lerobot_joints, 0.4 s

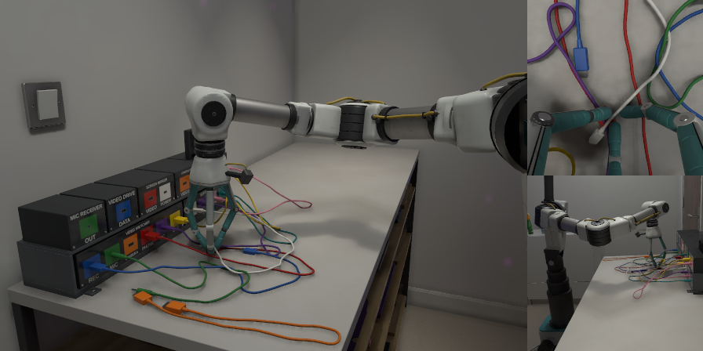R joints 86 40 -70 87 -106 101 166, 623 -184 23, 7 -7 -99, 55 84 -2, 12, tips 0 -12 200, 11 7 199, -11 6 199. Torso joints 247. Base. Camera 199 548 393, 37 -89 -25, -93 -38 -1
{"j1.pos": 85.7, "j2.pos": 40.3, "j3.pos": -70.3, "j4.pos": 86.8, "j5.pos": -106.3, "j6.pos": 100.9, "j7.pos": 165.7, "grip.pos": 7, "thumb_x.pos": 0.0, "thumb_y.pos": -11.5, "thumb_z.pos": 199.6, "index_x.pos": 11.2, "index_y.pos": 6.9, "index_z.pos": 199.2, "middle_x.pos": -10.7, "middle_y.pos": 5.9, "middle_z.pos": 199.4, "t1.pos": 247.0, "forward.pos": 0.0, "left.pos": 0.0, "turn_left.pos": 0.0}

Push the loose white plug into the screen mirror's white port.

{"j1.pos": 85.6, "j2.pos": 40.7, "j3.pos": -70.3, "j4.pos": 87.1, "j5.pos": -106.2, "j6.pos": 100.9, "j7.pos": 165.7, "grip.pos": 0, "thumb_x.pos": 0.0, "thumb_y.pos": -3.2, "thumb_z.pos": 199.9, "index_x.pos": 5.4, "index_y.pos": 3.4, "index_z.pos": 199.7, "middle_x.pos": -4.6, "middle_y.pos": 2.7, "middle_z.pos": 199.6, "t1.pos": 247.0, "forward.pos": 0.0, "left.pos": 0.0, "turn_left.pos": 0.0}
